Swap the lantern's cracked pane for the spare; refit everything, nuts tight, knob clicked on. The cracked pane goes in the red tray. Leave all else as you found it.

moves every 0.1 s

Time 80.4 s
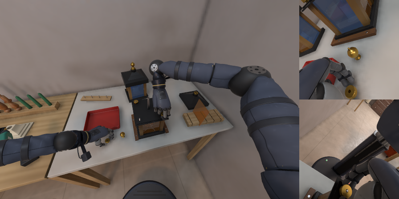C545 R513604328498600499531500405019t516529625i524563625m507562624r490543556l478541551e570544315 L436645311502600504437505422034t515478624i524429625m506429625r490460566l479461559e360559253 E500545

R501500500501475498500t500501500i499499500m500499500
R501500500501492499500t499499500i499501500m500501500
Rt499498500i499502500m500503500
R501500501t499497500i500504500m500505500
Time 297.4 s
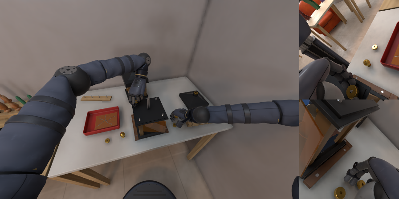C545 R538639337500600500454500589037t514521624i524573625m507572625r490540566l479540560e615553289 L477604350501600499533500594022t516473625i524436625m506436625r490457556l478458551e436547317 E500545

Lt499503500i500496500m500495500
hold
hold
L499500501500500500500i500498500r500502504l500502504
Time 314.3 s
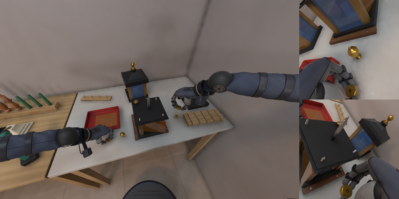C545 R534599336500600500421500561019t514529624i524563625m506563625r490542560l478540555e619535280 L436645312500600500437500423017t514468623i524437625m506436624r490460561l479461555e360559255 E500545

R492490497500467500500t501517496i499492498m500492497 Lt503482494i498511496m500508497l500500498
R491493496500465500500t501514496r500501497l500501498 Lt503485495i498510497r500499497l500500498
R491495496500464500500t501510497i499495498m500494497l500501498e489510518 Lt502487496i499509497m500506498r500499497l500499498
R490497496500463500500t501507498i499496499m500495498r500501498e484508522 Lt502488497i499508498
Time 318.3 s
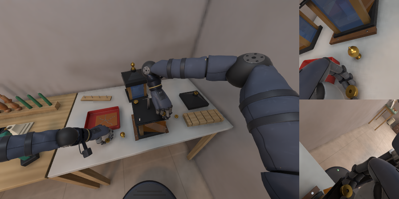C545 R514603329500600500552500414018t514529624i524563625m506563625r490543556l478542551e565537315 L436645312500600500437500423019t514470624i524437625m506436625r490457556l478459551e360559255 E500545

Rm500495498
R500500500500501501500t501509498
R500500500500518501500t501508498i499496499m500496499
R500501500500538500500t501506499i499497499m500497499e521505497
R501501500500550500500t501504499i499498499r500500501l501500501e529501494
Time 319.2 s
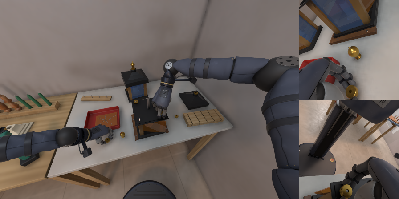C545 R514603329500600500452500412020t514528624i523563625m506563625r490542559l479540554e585537309 L436645312500600500437500423019t514470624i524437625m506436625r490457556l478459551e360559255 E500545

R501500500500553501500t502516495i499492498m500492497r500500499l500500499
R500500500500552501500t502517495r500501498l500501498
R500500500500552501500t502515496r500501497
R500500500500551500500t502513496i499493498l500501498
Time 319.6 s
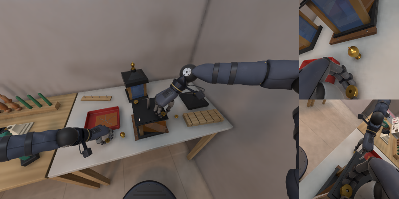C545 R514604329500600500404500471018t514530624i524563625m507563625r490542558l478541552e600533299 L436645312500600500437500423019t514470624i523437625m506436625r490457556l478459551e360559255 E500545

R500500500500548500500t502512497i499494498m499493498
R500500500500539501500t502510497m499494498e494457483
R500500500500525501500t502510498i499495499
R500500500500516500500t502509498m500495498
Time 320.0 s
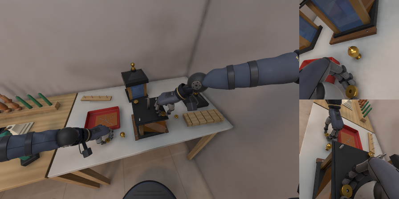C545 R514603329499600500404499526018t514529624i524563625m506562625r490543556l478542551e600518292 L436645312500600500437500423019t514470624i524437625m506436625r490457556l478459551e360559256 E500545

R499500500500513500500i499496499r500501499
R500500500500513500500t501508498m500496499
R500500500500512500500t501507499i499497499m500497499r500500501e475472494
R500500500500512499500t501506499l501500501e483481496
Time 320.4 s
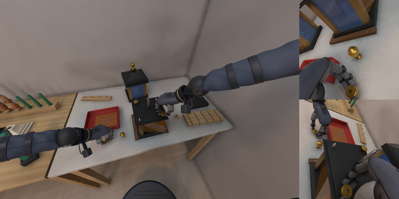C545 R514603329499600500410499544019t514529624i524563625m506563625r490543556l478542551e591506290 L436645312500600500437500423019t514470624i524437625m506436625r490457556l478459551e360559255 E500545

R500500500500513499500t501505499i499498499m500497499r500499502l501499502e490491498
R501501499499514500500t502505499m500498499r500499502l501499502e498498499
R501501499499518500500t502504499i500499500r500499503l501499502e514515503
R500501499500523500500t502505499i500498500m500497499l500499502e526531508
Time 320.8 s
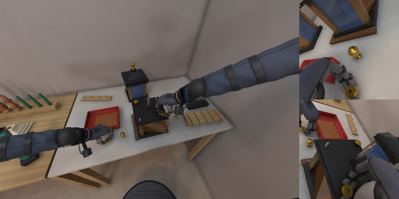C545 R514603328500600500421500562020t514529624i523563625m506564625r490542559l479541553e592506289 L436645312500600500437500423019t514470624i524437625m506436625r490457556l478459551e361559255 E500545

R500500501500526500500t502508498i499496499m500494498r500500501l500500501e522532510
R501500501500527500500t502510498i499495499m500493498r500500498l500501499
R500500500500536500500m500494498
R500500500500546500500t501508498m500495498r500501497l500501498e472500519
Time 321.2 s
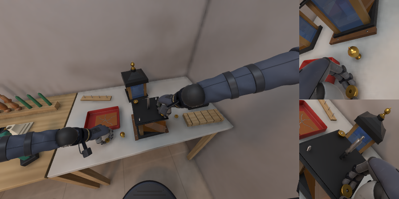C545 R514603329500600500455500589019t515529624i524563626m507563625r490542559l478541553e595515294 L436644312500600500437500423019t514470624i524437625m506436625r490457556l478459551e360559255 E500545

R500500500500552500500t500507499i499496499m500496499
R500500500500553500500t501505499i500497499m500497499r500500499e449492521
R500500500500553500500t500504499i500498499r500499501l501499501
R500500500499554500500m500498499r500499503l501499502e450498515
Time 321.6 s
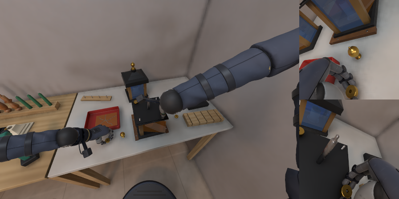C545 R514603329499600501529500596020t515528625i524563625m507563625r490542557l478541552e576513303 L436645312500600500437500423019t514470624i524437625m506436625r490457556l478459551e361559255 E500545

R500501500499554500500t501504499i499499500r500499503l501499503e461512517
R500500500499553500500t501503499r500499503
R500500500499553500500r500500503l500499502
R500500500499552500500
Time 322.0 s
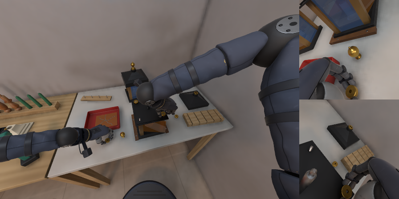C545 R514603329499600501588500548021t514527625i523563626m507563625r490541561l479540555e562518308 L436645312500600500437500423019t514470624i523437625m506436625r490457556l478459551e360559255 E500545

R499500500499545500500t502506499l500500501
R499501499499536500500t502509498i500497499m499496499r500500499e479492497 Lt503489497i499507498m499503499
R500501499499531500500t502509498r500500497l500501498e462465482
R500499500500525500500t501505499i500498499m500498499r500500499l500500499e462463479
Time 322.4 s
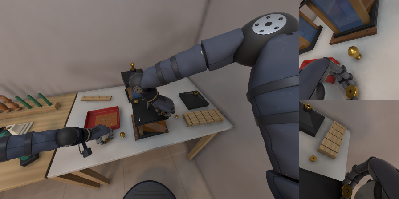C545 R514603328500600500600500492019t515528624i524563625m506562625r490541561l478540556e551514307 L436645312500600500437500423019t515470624i524437625m506436625r490457556l478459551e360559255 E500545

R499499501500513500500t499500500i499500500m501501500r500500501l500499500e479482488 Lt502490497i499506498m500502499
R500501501t499498500i499501500m501502500l500499501 Lt502492498
R501501501499500501500t500496500i499502500m500502500
Rt500495500i500504500m500504500 Lt502489497i499507498m500503499
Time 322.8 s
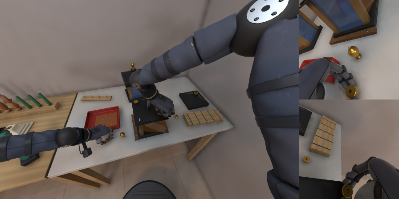C545 R514603329500600500598500481023t514527624i523565626m507565626r490541562l478539556e546510304 L436645312500600500437500423019t515470624i524437625m506436625r490457556l478459551e360559255 E500545

Rt500495500i500506500m500505500r500500501l500500501 Lt502487496i499508497m500504499
Rt500498500i500504500r500500502l501500502
Rt501500500i500502500m499502500 Lt502486496i499509497m500505499
R501500500500490500500r500500502l501500502e506501501 Lt502485496i498510498
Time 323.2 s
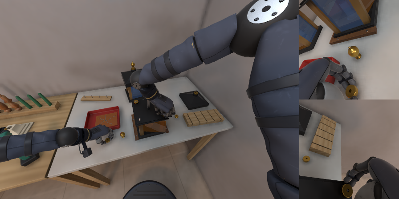C545 R514603329499600500598501481032t514523624i523570626m507570626r490541564l479539557e546510304 L436645312500600500437500423018t515470624i524437625m506436625r490457556l478459551e361559255 E500545

R501500500500470500500l500500502e518506505 Li498510497m500506498
R501500499500454500500r500499501e530510507 Li498510497
R501500499501448500500r500499501e537514508 Lt502488497i498508498m500504499
R500500500501447500500e542518507 Lt502490497i499507498m500503499
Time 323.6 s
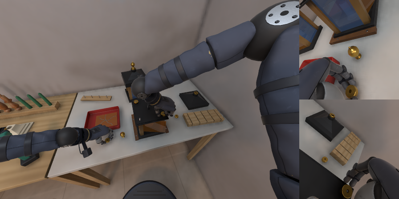C545 R514604328500600500593501538032t515523624i523570626m506570626r490540565l479539559e557514307 L436645312500600500437500423018t514470624i524437625m506436625r490457556l478459551e361559255 E500545

R500500500501448500500e543514502 Lt502491498
R500500500501448501500 Lt502492498i499506498m500502499
R500500500501447501500 Lt502493498
R500500500501447500500e546499484 Li499505499r499500501
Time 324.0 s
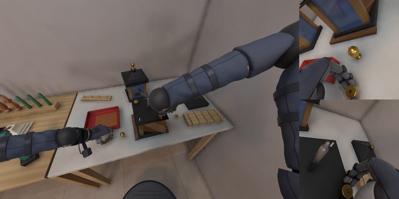C545 R514603328499600500548501587032t515523624i523570626m506570626r490540566l479539559e576518305 L436645312500600500437500423019t514470624i524437625m506436625r490457556l478459551e360559255 E500545

R500500500501448500500
R501500500500448500500e550506478 Lt502490498i499507498
R501500500500447500500 Lm500503499
R501499501500451501500e535503478 Lr500500499
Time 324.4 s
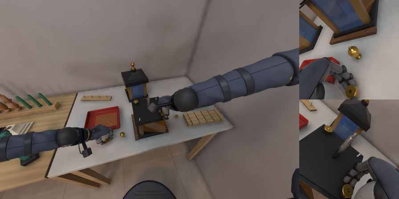C545 R514604328501600500464500593032t515523624i523570626m506570626r491540566l479539559e595520297 L436645312500600500437500423019t514470624i524437625m506436625r489457557l478459551e360559255 E500545

R501499501500460501500
R500500501500468501500 Lt502492498i499506499m501502500
R499500501500471501500 Li499505498
R500499502500472501500e504501496 Lt502493498
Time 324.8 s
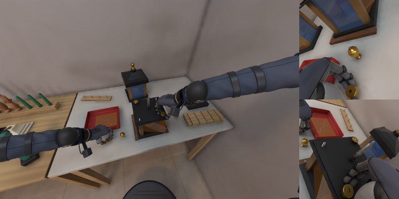C545 R514604328500600500422500562032t515523624i523570626m506570626r491540566l479539559e601518292 L436645312500600500437500423019t515470624i524437626m506435626r490457556l478459551e360559255 E500545

R500499502501474500500e512519501 Lt502495499i499504499m500501500r500501501l501500501
R500500501501475500500e518537505 Lt502496499m500501499r500501502l501500502
R501501500500474500500 Lt502494499i498505499m500502499
R501501500500470500500
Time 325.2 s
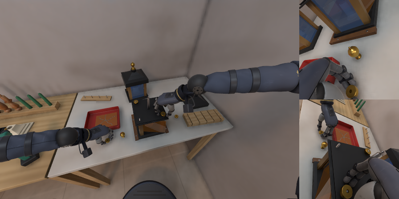C545 R514604329500600500404500529032t515523624i523570626m506570626r491540566l479539559e606530293 L436645312500600500437500423020t515471624i524437626m507435625r490458558l479459552e360559255 E500545

R500500500500466500500
R500500500500462500500
R500500500500456500500
R500500500500451500500e474517523 Lt501494499i500504499
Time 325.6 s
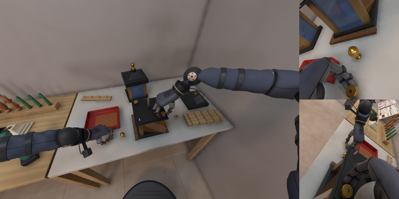C545 R514604329500600500403500474032t515523624i523570626m506570626r491540566l479539559e604543299 L436645312500600500437500423020t515471624i523437626m507436625r490458558l479459553e360559255 E500545

R499500500501448500500 Lm500501500
R498500501501447500500e461508525 Lr500500501l500501501
R499501500500447500500 Lt501495499
R500500500500447499500e457502520
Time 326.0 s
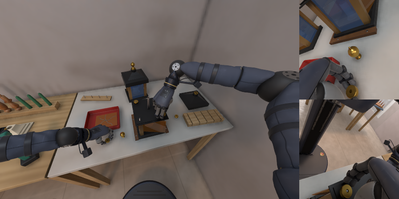C545 R514603328498600500448499414032t515523624i523570626m506570626r491540566l479539559e589547309 L436645312500600500437500423020t515471625i524437626m507435626r490458559l478459553e360559255 E500545

R500501500501446499500 Lr500501501l501500501
R500500501502446499500t500503500i501496500m500496500e459495513 Lt500496499i499503499
R500501501502447499500t500505500i501494500m500494500e461489510 Lt500497499m500500499r500501502l501500501
R500500501502450498500t500505500i500494500e464471504 Li499502499l500501502
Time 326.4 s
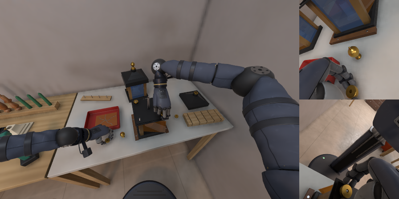C545 R514603328498600500524500403026t515526624i524567626m506567626r491540566l479539559e572546315 L436645312500600500437500423020t515471624i524437626m507435625r490459560l479460554e360559255 E500545

R500500500501467498500t500504500m500497500 Lt501495499i499503499m500501499
R501499500501486499500t501510498i499494499m500494498e489487500 Lt501492498i499505499m500503499l501500500
Rt502523492i498488496m500489495r500500497l500500497 Lt502487497i499507498m500505499r500499498l500499498
Rt501521493l501500497 Lt502484495i499509497m499507498l501499498
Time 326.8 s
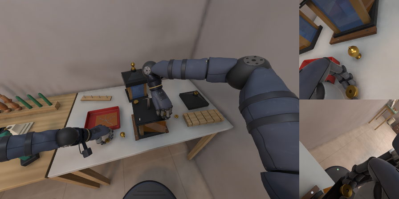C545 R514604328499600500552501414018t516529624i523563626m506562625r491540565l479539559e566539315 L436645312500600500437500423019t515471624i524437626m507436625r490459561l479460555e361559255 E500545

R501500500500503499500t501517495i499491497m500493497 Lt502485496r500499497l500499498
R501500500500520499500t501515496r500500497l501501498 Lt502487496i499507498m500505498r500499497l500499498
R501500500500540500500t500511497i499494499m500495499l501500498e522502496 Lt502488497m500504499
R501500500500550501500t501508498i499496499m500497499r500500497l500500498 Lt501489497r500499498l500499498
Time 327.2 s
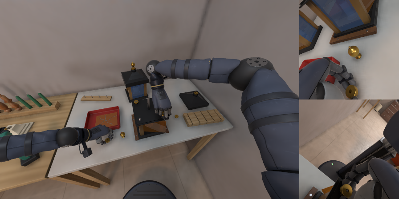C545 R514604328500600500525500403018t515530624i524563625m507562625r491540561l479540555e570540314 L436645312500600500437500423018t515470624i524437625m506436625r490458557l478459552e361559255 E500545

R501500500500553501500t501507498r499500497l500500498e535500491
R500500500499553500500t502506499i500497499m499497499 Lt501490497i499506498
R500499500500553500500t502505499r499501499l500501499e542497483 Lm500504499
R501500500500553501500r500502500e543493479 Lt502491498
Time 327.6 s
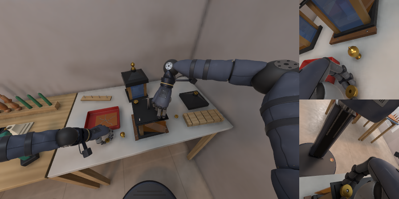C545 R514604329500600500450500413019t514529624i524563626m506563625r490540559l479540553e586539309 L436645312500600500437500423019t514470624i524438625m506436625r490457556l478458551e360559255 E500545

R501500500500553501500t502504499i499498499m500498499l500501501 Lt502490498
R501499500500553501500r500501501l500500501e537486474 Lt502489497
R500500500500553501500r500500502l500500502
R500500500500551501500t503507499i499495499m500496499e519470475
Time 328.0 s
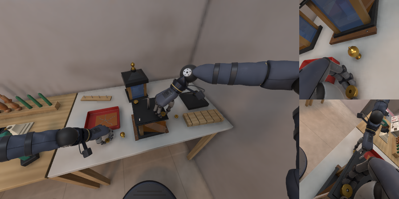C545 R514604329500600500404500473020t515529624i524564625m506563625r490542560l478541554e601534299 L436645312500600500437500423019t514470624i524438625m506436625r490457556l478458551e360559255 E500545

R500499500500548501500t503512497i499493498m500494498r500500499l501500499 Lt502490498
R500499499501538500500t503516496i499491498m500492498r500501498
R499499499500524500500t502514496m500493498r500501497l500501498e485461490
R499499499500515500500t502512497i499493498m500495498l500501498
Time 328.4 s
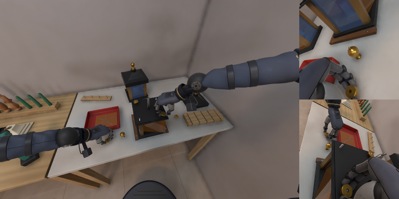C545 R514604329500600500404500527018t515530624i524562626m506562625r490542559l479541553e599517292 L436645312500600500437500423019t514470624i524437625m506436625r490457556l478458551e360559255 E500545

R500500500500513500500t502509498i499496499m500496499r500501498 Lt502491498m500503499
R500500500500512500500t502507498i499497499m500497499e478472494 Lt502492498i499505499m500502499
R500500500500512500500t502504499i499498499m500498499r500500501e480477494 Lt502493498i499504499
R500500499500512500500m500498499l500499502e487485496 Lt501494498r500500501l501501501
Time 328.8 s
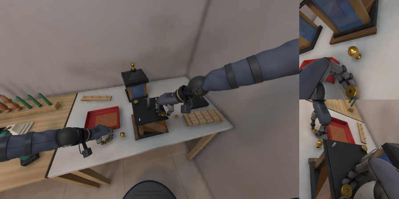C545 R514604329499600500411499545019t515529624i524563626m506562626r490543557l478542552e591506290 L436645312500600500437500423019t515470624i524437625m506436625r490457556l478458551e360559255 E500545

R500500499500513500500t502504499m500499499r500499503e493492497 Lr500501502l501501502
R500500499499514500500t502503499r500499503l501499503e501500500 Lt501491498i499506499m500503499
R500500499499520499500t502504499m500498499e517519505 Lt502486496i499508498m500505498r499500500l500499500
R500500499500525500500t502507498i499496499m500496498e527534509 Lt502482495i498510497m500507498r500499498l500500499
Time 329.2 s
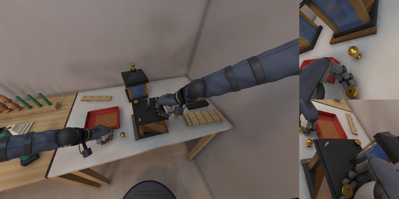C545 R514604328500600499422500563020t515529624i524563625m506564625r490541561l479540555e592507290 L436645312500600500437500423019t515470624i524437626m506436625r490458558l479459553e361559255 E500545

R501500501501528500500t502512497i499494499m500493498r499500499l500500499e519532510 Lt502485496i498509497m500506498r500499498
R501500501500532500500t503518495i499491498m499490497r499501498l500500498 Lt502487496i498508497m500505498l500500499
R500500500500541500500t502518495r500500497 Lt502489497i499507498m500504499
R499500500500549500500t500512497i498493498m500494498r500501497l500501498e465497521 Lt502491498i499506498m500503499
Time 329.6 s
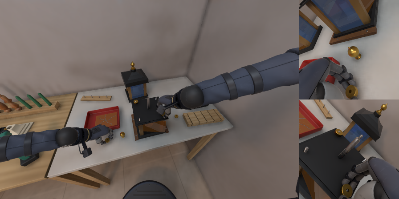C545 R514603329499600500461500592017t517530624i525563626m506562625r490542559l479540553e594516295 L436644312500600500437500423018t514470624i524438625m506436625r490457556l478458551e360559255 E500545

R500500501500553500500t500509498i498494498m500495498l500501498
R500500501499554500500t500508498i499495498m500496498r500501498e448492520 Lt502492498
R500500500499554500500t500507498i499497499m500497499 Li499505499
R500500500499553499500t500506498i500498499m500498499 Lm500502499
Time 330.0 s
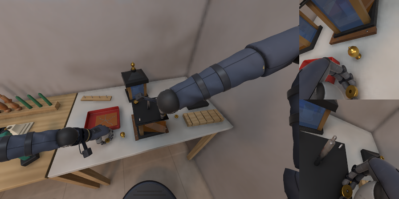C545 R514604329499600500537500593019t516528624i524562625m506562625r490543557l478541552e574514304 L436645312500600500437500423019t515471624i524437625m506436625r490457556l478458551e361559256 E500545

R500500500499553499500t500505499i499499500r500500502l501500501e465516517
R500500500499553500500m500498499r500499503l501499502 Lt501492498
R501500500499553500500t501508498i499497499m500496498
R500500500499550500500t501509498r499500500
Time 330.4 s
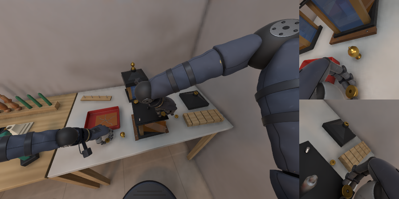C545 R514603329499600500591501540020t515528624i523563626m506563625r490542559l479540553e561520309 L436645312500600500437500423019t515471624i524437626m506436625r490457556l478458551e360559255 E500545

R500500499499541500500t501508498m500497499l500501499e482504503
R500500499499534500500t501510498i500496499m500496499r500501498e469474488
R500500499500530500500t501509498e456457477
R500499500501520500500t500503500i500499500m500499500r501500500l500499500e468470482
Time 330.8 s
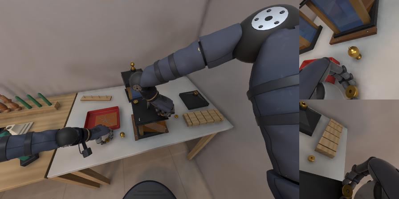C545 R514604328499600500599501487019t515529624i524563625m506563625r490543558l478541552e548512305 L436645312500600500437500423019t515471624i524437626m506436625r490457556l478458551e360559255 E500545

Rt500499500i499501500m500501500r500499501l500499501
Rt500497500i499502500m500502500
Rt500496500i499503500m500503500
Rt500496500i500504500m500504500
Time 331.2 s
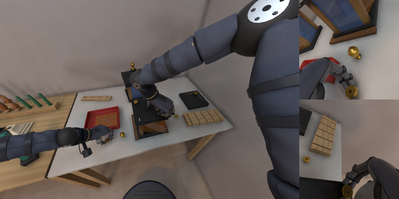C545 R514604329499600501598501480024t515526625i523565626m506565626r490542559l478540553e545510304 L436645312500600500437500423019t514471624i524437626m506436625r490457556l478458551e360559255 E500545

hold
Rt500499500i500503500m500503500r500500502l501499502
Rr500498503l501499504
Rr500498504
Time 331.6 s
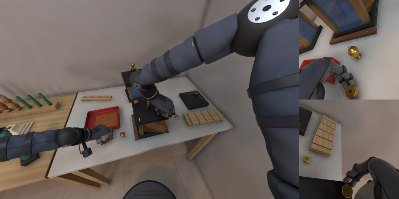C545 R514604329499600501598501481031t515524625i523569626m506569626r490541560l479539555e546510304 L436645312500600500437500423019t514471624i524437626m506436625r490457556l478458551e360559255 E500545

R500500500500498500500r500498503l500500504
R500501500500481500500r500500502l500500502e510504503
R500500500500460500500r500500502l500500502e524508506
R501500499500449500500e534513508
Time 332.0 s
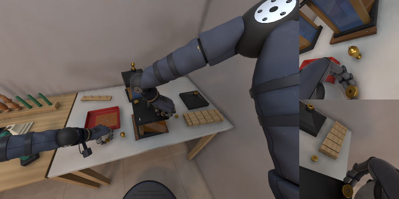C545 R514604329499600500600501509031t515524625i523570626m506570626r490540564l479539559e551511305 L436645312500600500437500423019t514471624i524437626m506436625r490457556l478458551e361559255 E500545

R501500499500447500500r500500502e540516508
R500500500501448500500r500501501e544519506
R500500501501448500500r500501501
R500500500501448500500
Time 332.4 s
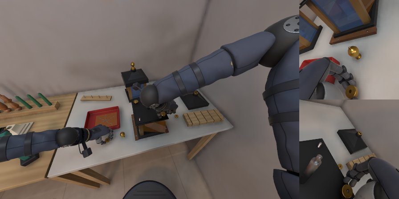C545 R514604329500600500564501576031t515524625i523570626m506570626r490540566l479539559e568517307 L436645312500600500437500423019t514471624i524437626m506436625r490457556l478458551e360559255 E500545

R500500500501447500500e544498486
R500500500501447501500
R501500500500448501500e551505480
R501500500500448500500
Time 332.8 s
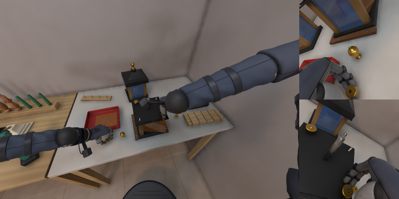C545 R514604329500600500492500600031t515524625i523570626m506570626r490540566l479539559e588518300 L436645312500600500437500423019t514471624i524437626m506436625r490457556l478458551e360559255 E500545

R500500500500448500500e541505477
R500500500500456501500
R501499501500465501500e515495485
R501500501500469501500
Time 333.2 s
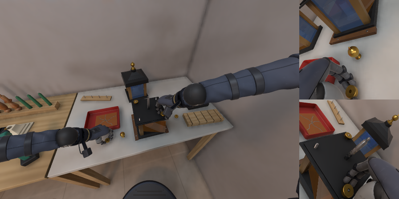C545 R514604328500600500433500574031t515524625i523569626m506570626r490540566l479539559e600519293 L436645312500600500437500423019t514471624i524437626m506436625r490457556l478458551e360559255 E500545

R500499502500471501500
R500499502500473501500e508510499
R500499502501474500500e517531504
R501501501501475500500e519543506
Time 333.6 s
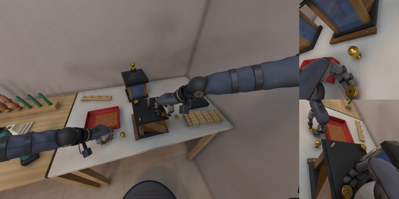C545 R514604329500600500409500542031t515524625i523569626m506570626r490540566l479539559e604523292 L436645312500600500437500423019t514471624i524437626m506436625r490457556l478458551e361559255 E500545

R501501500500473500500
R501500500500468500500
R499499500500464500500
R499500500500460500500
